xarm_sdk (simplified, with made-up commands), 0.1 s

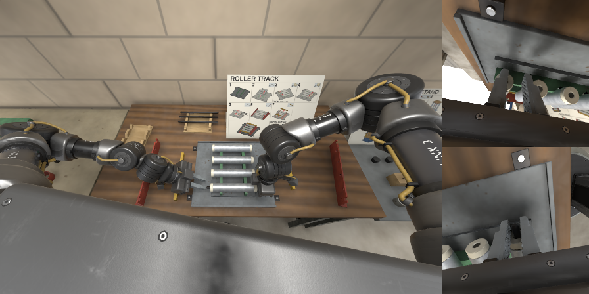R 342 -101 49, 0 0 -100, -99 -17 0, 16. L 317 123 56, 12 -70 -71, 99 17 0, 22. Base. Head 10 57. Camera 119 12 662, 53 10 -84, 18 -98 0
right.set_servo_cartesian([342.3, -101.0, 48.5, 180.0, 0.1, -80.3])
right.set_gripper_position(122)
left.set_servo_cartesian([316.8, 123.5, 55.7, 179.9, 45.0, 99.8])
left.set_gripper_position(170)
base.move(0.0, 0.0, 0.0)
head.move(10.4, 57.3)

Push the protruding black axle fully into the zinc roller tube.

right.set_servo_cartesian([342.0, -100.8, 48.7, 180.0, 0.1, -80.3])
left.set_servo_cartesian([323.9, 141.1, 65.5, 179.8, 45.1, 99.8])
left.set_gripper_position(201)
base.move(0.1, 0.0, 0.0)
